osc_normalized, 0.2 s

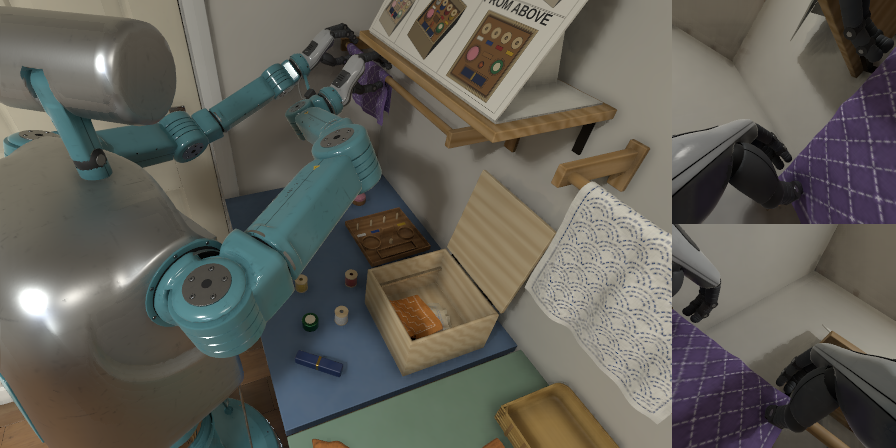R 730 -27 444, 92 -31 -25, 24 -8 97, 30, tips 15 25 124, 21 70 125, 4 70 125. L 828 137 443, 92 -31 -26, -25 8 -97, 29, tips 15 -26 124, 21 -69 125, 4 -70 125. Base. Camera -71 -524 807, 59 46 -67, 62 -78 2

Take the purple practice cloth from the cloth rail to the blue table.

[0.000, 0.000, 0.000, 0.000, 0.000, 0.000, 0.47, -0.002, 0.023, -0.006, 0.000, -0.009, -0.003, 0.000, -0.006, -0.003, 0.000, 0.000, 0.000, 0.000, 0.000, 0.000, 0.47, -0.002, -0.019, -0.002, 0.000, 0.006, 0.002, 0.000, 0.009, 0.002, 0.000, 0.000, 0.000]
